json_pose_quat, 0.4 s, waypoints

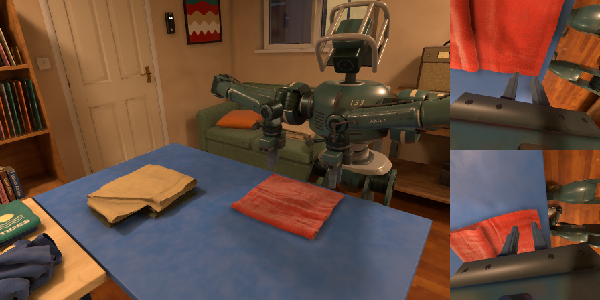R 318 -152 853, -6 -1 -100, -100 0 6, 27. L 320 81 852, -6 0 -100, -100 0 6, 26. Base. Camera 1146 369 1311, -68 -63 -37, -66 75 -6
{"right": {"position": [0.318, -0.152, 0.853], "rotation": [0.023, 0.707, -0.707, -0.019], "gripper": 0.027}, "left": {"position": [0.320, 0.081, 0.852], "rotation": [0.021, 0.706, -0.707, -0.022], "gripper": 0.026}, "base": [0.000, 0.000, 0.000]}

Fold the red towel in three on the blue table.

{"right": {"position": [0.288, -0.153, 0.849], "rotation": [0.000, 0.707, -0.707, 0.001], "gripper": 0.026}, "left": {"position": [0.290, 0.079, 0.848], "rotation": [-0.004, 0.707, -0.707, 0.001]}}
